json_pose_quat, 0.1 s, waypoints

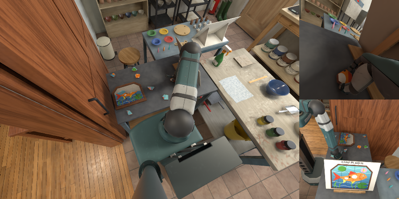R 528 -334 17, 10 8 -99, 68 -74 1, 27, tips 15 16 124, 15 73 125, 6 43 69. Base. Camera -4 148 966, 40 -17 -90, -40 -92 0
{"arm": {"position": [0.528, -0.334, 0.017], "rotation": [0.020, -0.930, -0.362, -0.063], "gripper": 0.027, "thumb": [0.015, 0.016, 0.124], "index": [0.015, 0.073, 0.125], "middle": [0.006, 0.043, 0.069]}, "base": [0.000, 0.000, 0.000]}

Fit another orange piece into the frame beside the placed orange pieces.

{"arm": {"position": [0.529, -0.332, 0.017], "rotation": [-0.021, -0.866, -0.498, 0.032], "gripper": 0.013, "thumb": [0.015, 0.021, 0.124], "index": [0.016, 0.068, 0.125]}}
